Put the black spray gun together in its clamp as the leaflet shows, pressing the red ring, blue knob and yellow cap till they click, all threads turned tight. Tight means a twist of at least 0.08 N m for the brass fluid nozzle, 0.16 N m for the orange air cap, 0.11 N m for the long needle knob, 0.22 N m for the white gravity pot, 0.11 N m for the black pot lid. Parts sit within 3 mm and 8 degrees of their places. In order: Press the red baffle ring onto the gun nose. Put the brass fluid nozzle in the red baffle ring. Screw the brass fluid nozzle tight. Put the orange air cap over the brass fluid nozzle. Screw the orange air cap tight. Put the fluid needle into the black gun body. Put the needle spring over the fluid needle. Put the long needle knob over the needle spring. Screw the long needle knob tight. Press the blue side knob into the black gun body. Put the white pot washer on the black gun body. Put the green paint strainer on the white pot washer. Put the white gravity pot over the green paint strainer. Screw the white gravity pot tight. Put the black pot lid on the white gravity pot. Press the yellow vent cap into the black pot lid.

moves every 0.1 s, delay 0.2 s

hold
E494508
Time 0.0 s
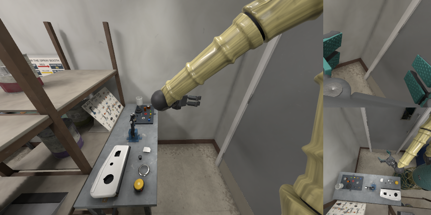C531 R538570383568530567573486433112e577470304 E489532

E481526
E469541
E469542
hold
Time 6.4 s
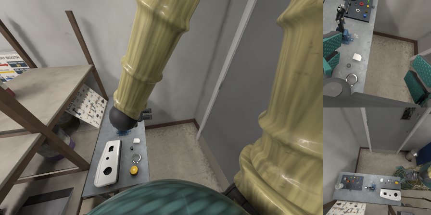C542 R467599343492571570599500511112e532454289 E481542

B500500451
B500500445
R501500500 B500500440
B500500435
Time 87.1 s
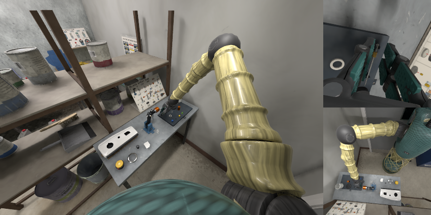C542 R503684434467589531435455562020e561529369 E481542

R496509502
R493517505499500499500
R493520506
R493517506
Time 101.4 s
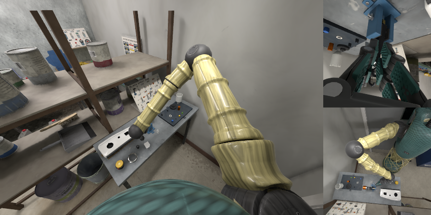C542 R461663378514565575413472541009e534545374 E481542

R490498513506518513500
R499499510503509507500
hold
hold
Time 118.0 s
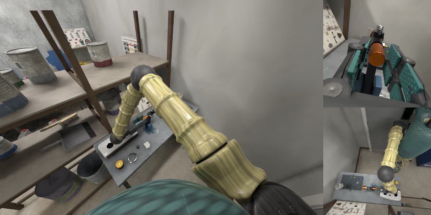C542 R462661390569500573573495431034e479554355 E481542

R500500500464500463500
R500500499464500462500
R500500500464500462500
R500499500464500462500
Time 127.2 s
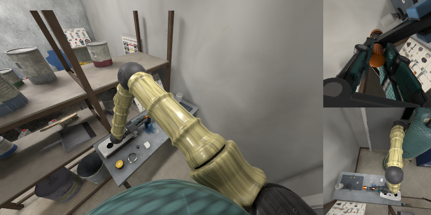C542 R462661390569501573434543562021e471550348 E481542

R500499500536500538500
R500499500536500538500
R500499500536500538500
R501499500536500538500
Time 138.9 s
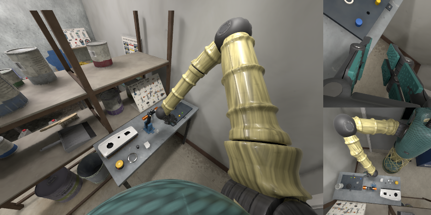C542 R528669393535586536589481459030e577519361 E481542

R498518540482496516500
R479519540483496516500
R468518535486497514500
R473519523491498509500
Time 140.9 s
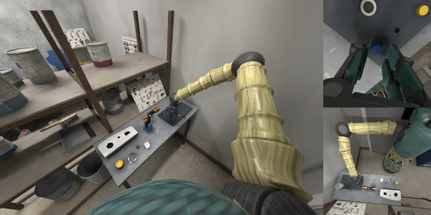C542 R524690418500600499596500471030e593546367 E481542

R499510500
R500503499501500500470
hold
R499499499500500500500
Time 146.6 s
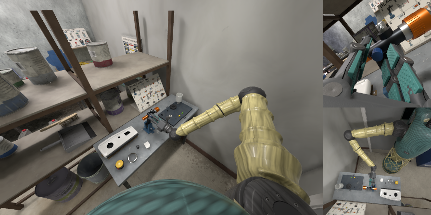C542 R481660394428500569544577546030e615584360 E481542

R525504494494494509500e533511477
R529507506490490513500e537511473
R531512517487487515500
R529513522486485511500
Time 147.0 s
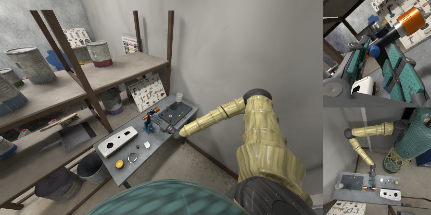C542 R489661393424497565534584543035e627587353 E481542

R528514524486483503500
R527512525487483497500
R523511523488484490500
R517511521489484485500
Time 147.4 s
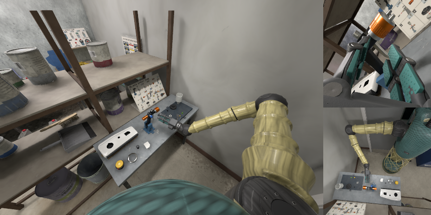C542 R501667402412499547515594530035e634583347 E481542

R513509519490486481500
R511508518491488479500
R510506516493489478500
R509506516494490477500
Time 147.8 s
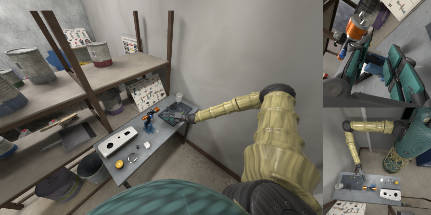C542 R509672410406525525530593519035e627565352 E481542

R507506516495491477500
R506506516495493478500
R506506515496494478500
R507505515497494477500
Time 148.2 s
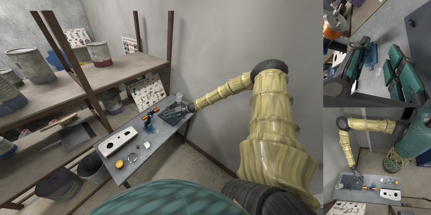C542 R513675417417555509555581518035e603542362 E481542

R506505515497495477500
R504505515498496477500
R504505514498497477500
R504505514499498476500
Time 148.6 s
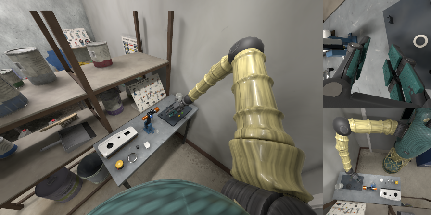C542 R517678424438578500577561519035e571527367 E481542

R504505514500498476500
R503505514501498475500
R503506513501499475500
R502507512502500476500
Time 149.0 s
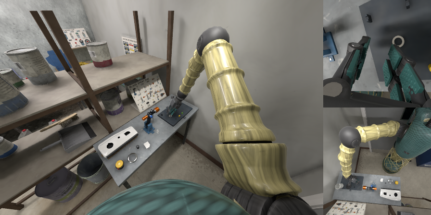C542 R520680431467595497592532522035e535524366 E481542

R501513509502500481500
R500518506502500488500
R500514502501499494500
R500506499
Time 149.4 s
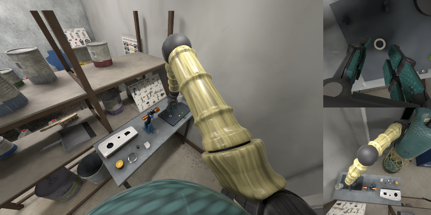C542 R522684436497600499597503522035e508532363 E481542

hold
hold
hold
hold
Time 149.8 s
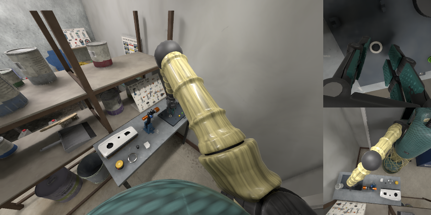C542 R521686436500600500597500523035e505534363 E481542

R501501500
hold
R501500500
hold
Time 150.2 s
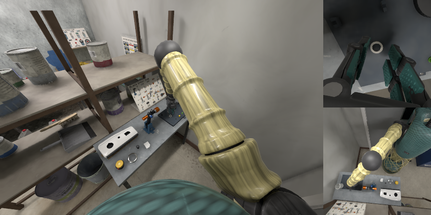C542 R521687436500600500597500523035e505534363 E481542

hold
R499501499
R499508499
R498517499
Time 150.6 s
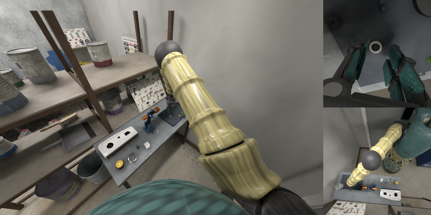C542 R522687436500600500597500523035e506534363 E481542

R499521499
R500519499
R500511499
R500504499500500500465
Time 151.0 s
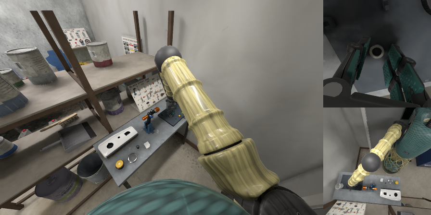C542 R521695436500600500597500523035e506540365 E481542

hold
hold
hold
R499497500
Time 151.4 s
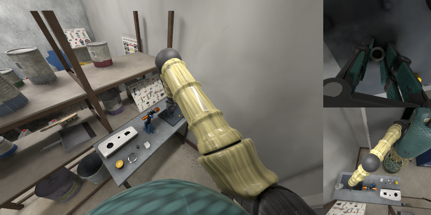C542 R521696436500600500597500523023e506541365 E481542

R499487499500498500500
R497474496500495500500
R493462486500485500500
R488455477500474500500
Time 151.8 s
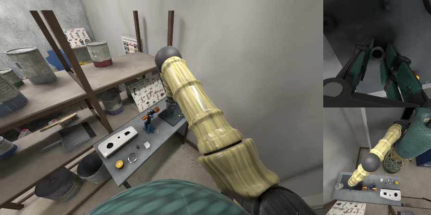C542 R520688435500600500596500529023e506536364 E481542

R486450472499467500500
R484449471499464500500e511446475
R482448471499462500500e513447473
R480449471499460499500e512450471
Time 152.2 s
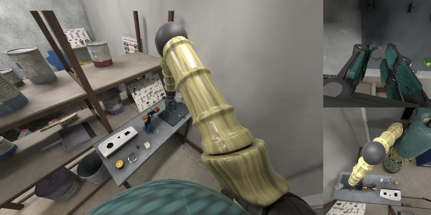C542 R514667423500600501570500571023e509514355 E481542

R473453473499457499500e510457472
R464459476498454500500
R457467482498452500500
R453475486499452500500
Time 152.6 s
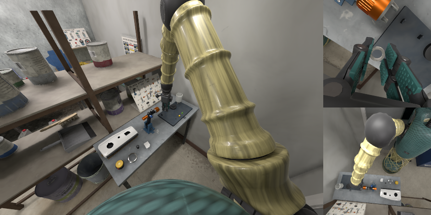C542 R503650413500600500521500598023e513494343 E481542

R451480489500453500500
R454485491500457500500
R466497493499469500500
R480508496499482501500
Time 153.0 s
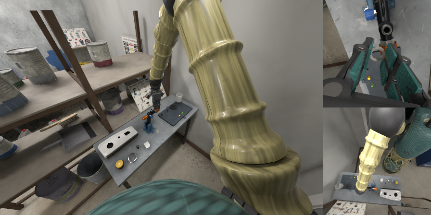C542 R484641408500600500454500589023e513489338 E481542

R492510499500492501500
hold
hold
hold
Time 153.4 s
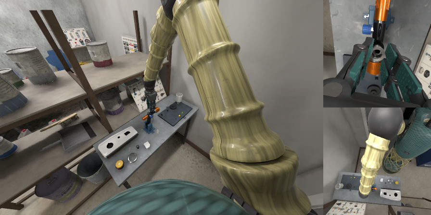C542 R478643407500600499440500580023e513491339 E481542

hold
hold
R500500501
hold
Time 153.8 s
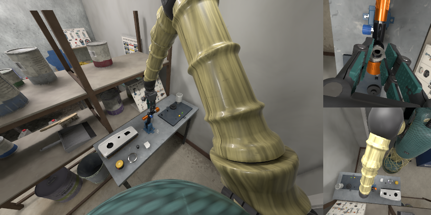C542 R478643407500600500440500580023e513491339 E481542

hold
hold
R500501500499500500500
R500502499499500501500
R500504499499500501500e507503506
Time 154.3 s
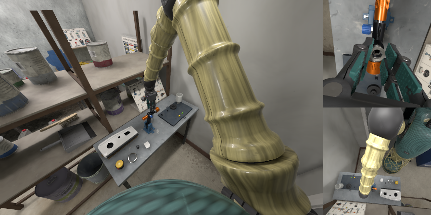C542 R478643407500600499440500580023e513492340 E481542

R500506500
R500507500
R499507499
hold
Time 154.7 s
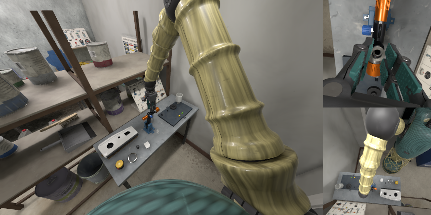C542 R478645407499600498440501580023e514493342 E481542

hold
hold
R500500500
hold
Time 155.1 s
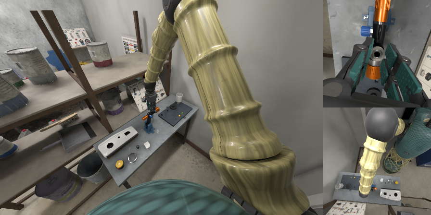C542 R478647407499600498440501580023e514494342 E481542

R500503500
R500506500
R500507500
R500506500
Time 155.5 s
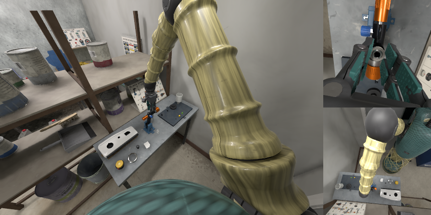C542 R478648407499600498440501580023e514495343 E481542

hold
R500501499
hold
hold
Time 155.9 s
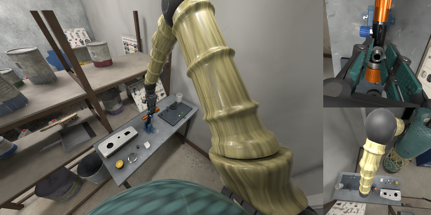C542 R478650407499600498440501580023e513496344 E481542

R500501500500500500512
hold
hold
hold
R501492500500497500500
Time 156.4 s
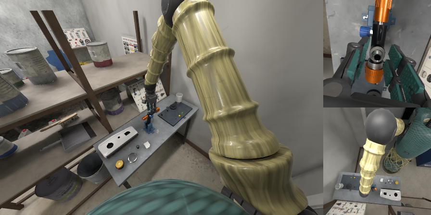C542 R478650407499600498440501580036e513496344 E481542

R504481501501493500500
R512477504504482499490
R522484508507467499500
R528492512509456498500e538491503
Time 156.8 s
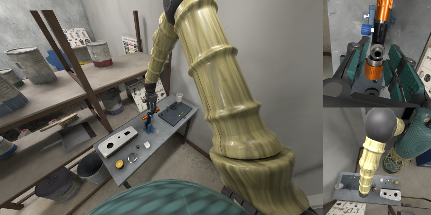C542 R480645408499600500434500575035e517492341 E481542

R531496513509453496500e538494504
R530496512509453494500e533494501
R529495511510453492500e529494499
R529496511510453490500e524495499
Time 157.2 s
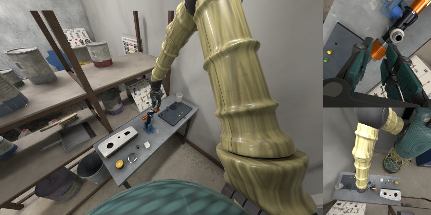C542 R492642412499599512402497520025e533488342 E481542

R530498512510454489500e520496499
R530501512509455487500e514497498
R530504512509455486500
R529507511510455484500
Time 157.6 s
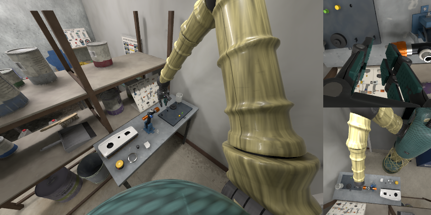C542 R505641418499597526413512452025e543487343 E481542

R529511512510456483500
R524512510508463484500
R517511507506475488500
R512509504504483491500
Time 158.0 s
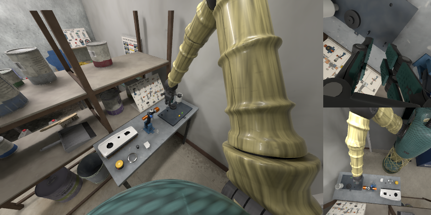C542 R518644423500592539466537413025e534487342 E481542

R510508503503485492500e424520492
R510507504504486492500e432523493
R511509505504485491500e445526496
R515515506505480488500e450535501
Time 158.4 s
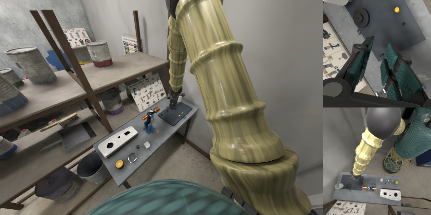C542 R524649426500589545499545411025e505495339 E481542

R520522508506474485500e449547506
R522526509507471482500e443561507
R521527509508470480500e448566507
R520526509508470480500e468558510
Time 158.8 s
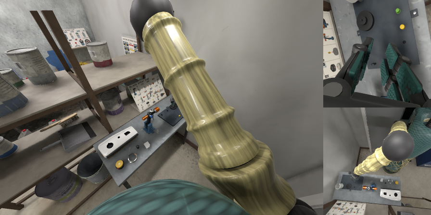C542 R531656428500586551534548419025e484513341 E481542

R523527509508471479500e487548515
R525528509508471478500e497543518
R525530510508471476500e501544519
R525532510508470474500e504545519
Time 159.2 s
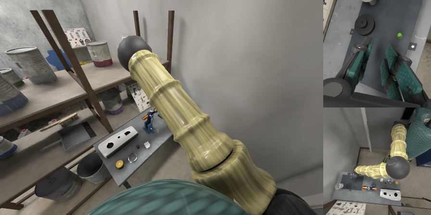C542 R540667432500580560578537450025e477534347 E481542

R526532510508471473500e507548519
R520529512507478480500e510538517
R512524515504488488500e516525516
R506515510e512511510
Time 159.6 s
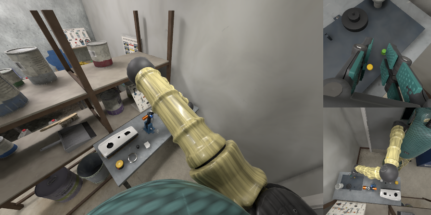C542 R550680437501573568599507492025e480552355 E481542

R502506503501499498500e505504504
Re501502501
hold
hold
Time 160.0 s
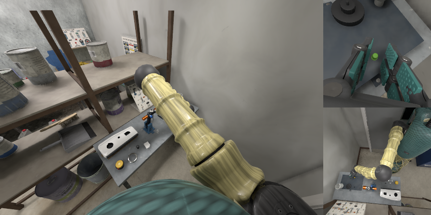C542 R552686441501571570600499500025e483555358 E481542

hold
R501506506500501500500e511498506
R501511512e520498511
R501514515e517504510
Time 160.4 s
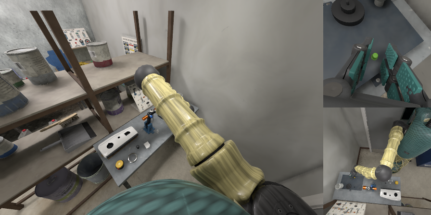C542 R553686441501571570600499499025e484555359 E481542

R501513514e510510507
R499508508
R499501502500500500474
hold
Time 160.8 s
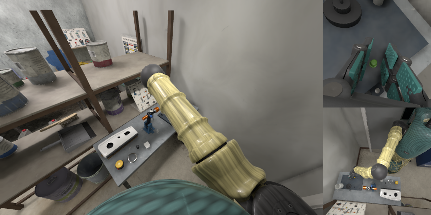C542 R553692447501571570600499499025e489557362 E481542

hold
hold
R500498500
R500491500
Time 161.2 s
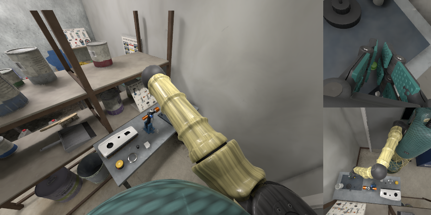C542 R553692447501571570600500499011e489557362 E481542

R499483499
R495477497499496498500
R488474493497492496500e496474492
R475472487496487494500e500458489
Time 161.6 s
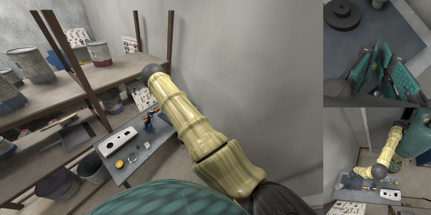C542 R552687447501571570600499499011e488552360 E481542

R462470480495483493500e505446486
R455468476496483495500e504444482
R452467475496485498500e511441481
R451467475497487501500e509446479
